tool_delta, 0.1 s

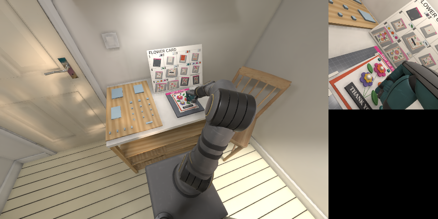R 162 531 524, -2 100 5, -48 -5 88, 0, tips 18 37 68, 15 39 104, 5 37 62. Base. Head -18 50. Camera 578, 0 77 64, 100 0 0

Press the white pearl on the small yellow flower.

R525521504500500500500t500500500i500501501m500500500 B500500500 E501500
